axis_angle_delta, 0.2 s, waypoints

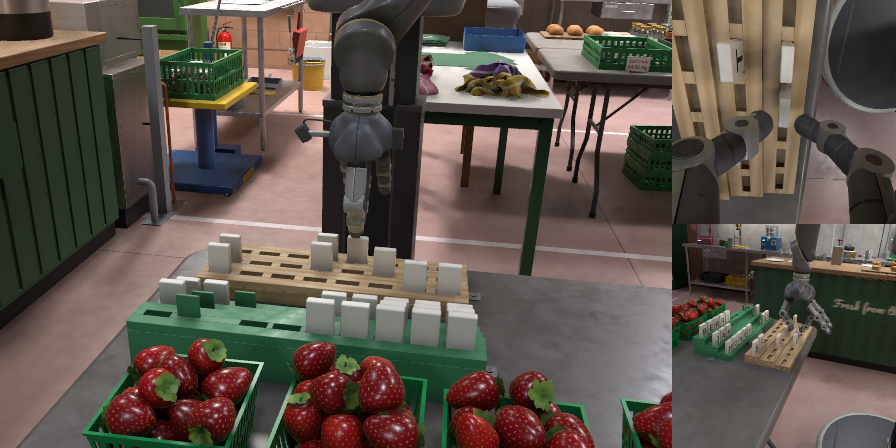R 436 56 95, 0 0 -100, -100 -4 0, 19, tips 0 -22 176, 30 124 157, 0 20 178, -30 125 157. Base. Camera 1423 217 500, -91 -18 -38, -20 98 2

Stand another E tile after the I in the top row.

position: -0.2 -0.1 -0.4; rotation: 0.06 1.00 0.03 0.3; thumb: 0.0 0.0 0.0; index: 0.0 -0.1 0.1; middle: 0.0 0.0 0.0; ring: 0.0 0.1 -0.1
base: 0.0 0.0 0.0
